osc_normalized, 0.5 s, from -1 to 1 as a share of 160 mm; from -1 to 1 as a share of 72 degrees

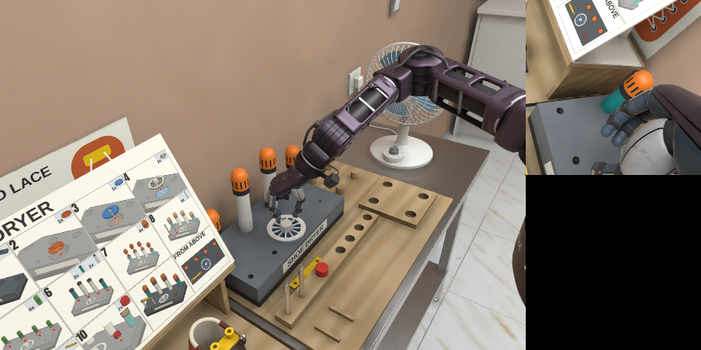R 528 -132 217, -1 -1 -100, 96 27 -1, 24, tips 12 21 104, 20 58 106, 5 57 105, -8 34 55, -18 33 50. Base. Camera 322 514 794, 30 -77 -57, -95 -31 -8

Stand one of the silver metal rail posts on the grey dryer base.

[-0.135, 0.622, -0.258, 0.001, -0.003, 0.204, 0.40, 0.000, 0.000, 0.000, 0.000, 0.000, 0.000, 0.000, 0.000, 0.000, 0.000, 0.000, 0.000, 0.000, 0.000, 0.000, 0.000, 0.000, 0.000]
